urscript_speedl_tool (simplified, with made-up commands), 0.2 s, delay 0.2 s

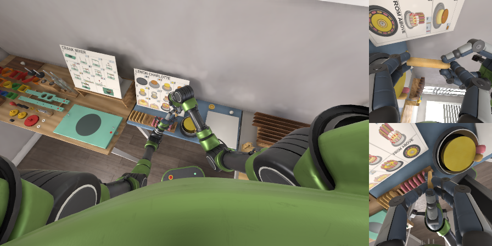R -53 726 431, 0 100 0, 74 0 -67, 5, tips 0 -12 145, 12 10 147, -12 11 147. L -61 762 424, 66 2 75, 1 -100 2, 79, tips 0 48 145, 12 -48 147, -12 -48 146. Base. Camera 933, 0 91 42, 100 0 0

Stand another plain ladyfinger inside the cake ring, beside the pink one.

right: speedl(in_tool([0.020, 0.007, 0.000, -0.01, 0.00, -0.04]), a=5)
right: rq_move(255)
right: set_thumb([0.000, 0.000, 0.000])
right: set_index([0.000, 0.000, 0.000])
right: set_middle([0.000, 0.000, 0.000])
left: speedl(in_tool([0.006, -0.029, -0.066, 0.35, 0.04, -0.07]), a=5)
left: rq_move(82)
left: set_thumb([0.000, 0.021, 0.000])
left: set_index([0.000, -0.019, 0.000])
left: set_middle([0.000, -0.015, -0.001])
set_base([0.000, 0.000, 0.00])
